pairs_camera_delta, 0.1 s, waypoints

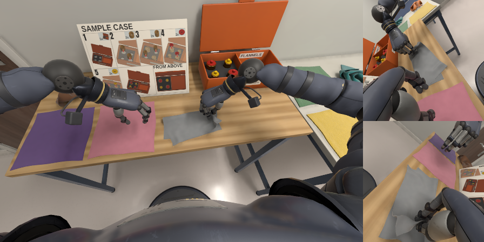R 111 -26 585, 0 53 85, -99 11 -7, 0, tips 13 36 125, 23 47 125, 6 48 125, -9 41 58, -21 40 53. L -157 -3 489, 0 53 85, -98 18 -12, 41, tips 15 -19 125, 24 -75 126, 6 -75 126, -10 -40 66, -21 -39 60. Base. Head -8 58. Camera 1376, 0 -53 -85

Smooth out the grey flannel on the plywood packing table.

R: position x=+0 y=-12 z=-18 rotation rx=-0.6 ry=-2.6 rz=+1.0 grip=+1 thumb thumb_x=+6 thumb_y=+30 thumb_z=-14 index index_x=-4 index_y=-13 index_z=-6 middle middle_x=-1 middle_y=-13 middle_z=-8 ring ring_x=-1 ring_y=+1 ring_z=-1 little little_x=+0 little_y=+0 little_z=+0 | L: position x=+1 y=+0 z=+1 rotation rx=-0.2 ry=+0.6 rz=+0.3 grip=+1 thumb thumb_x=+0 thumb_y=+0 thumb_z=+1 index index_x=+0 index_y=+0 index_z=+0 middle middle_x=+1 middle_y=-1 middle_z=+0 ring ring_x=+0 ring_y=+0 ring_z=+0 little little_x=+0 little_y=+0 little_z=+0 | base forward=+0 left=+0 turn_left=+0.1 | head pan=+0.0 tilt=-0.6
